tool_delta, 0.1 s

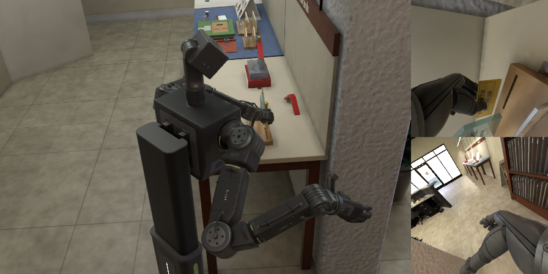R 388 932 995, 35 47 81, 80 30 -52, 81, tips 13 -10 103, 18 89 104, 3 90 105, -11 90 102, -24 88 86. L 216 1149 1831, -1 70 71, -100 0 -1, 0, tips 12 -35 105, 21 -46 105, 5 -47 105, -8 -34 48, -18 -35 44. Base. Camera 1246, -4 55 83, 100 7 0

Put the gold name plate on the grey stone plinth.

R500500500500500500500 L487530504501499499500t502487495i498506497m500506497r500500500l500500500
